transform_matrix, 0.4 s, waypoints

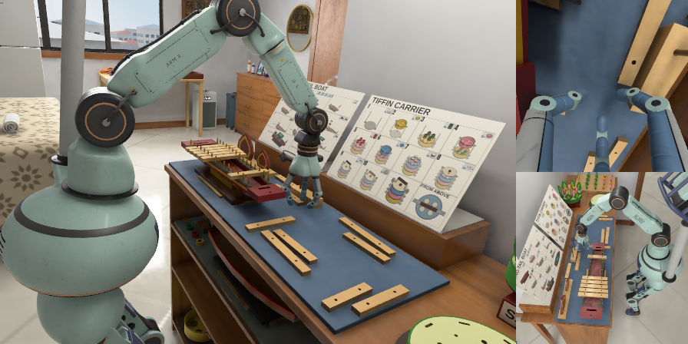R 507 -72 49, 0 0 -100, 97 -26 0, 47, tips 0 -32 146, 27 16 146, -27 16 146. Base. Camera -144 -860 501, 49 80 -34, 86 -50 7
matrix: 0.256 0.967 0.002 0.507 0.967 -0.256 0.000 -0.072 0.001 0.002 -1.000 0.049; gripper: 0.047; thumb: 0.000 -0.032 0.146; index: 0.027 0.016 0.146; middle: -0.027 0.016 0.146
base: 0.000 0.000 0.000

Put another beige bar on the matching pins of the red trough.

matrix: 0.256 0.967 0.002 0.507 0.967 -0.256 0.000 -0.072 0.001 0.002 -1.000 0.038
